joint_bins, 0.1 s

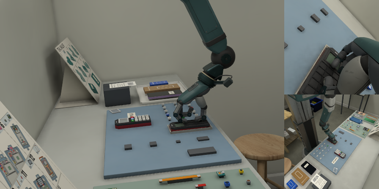R joints -7 94 110 -62 0, 402 55 828, 2 1 -100, 99 11 2, 13, tips 17 27 106, 17 67 108, 6 43 74. Torso joints 951. Camera 462 1191 1249, 8 -96 -26, -99 -5 -9

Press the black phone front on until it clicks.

128 128 128 128 128 33 128 128 128 128 128 128 128 128 128 128
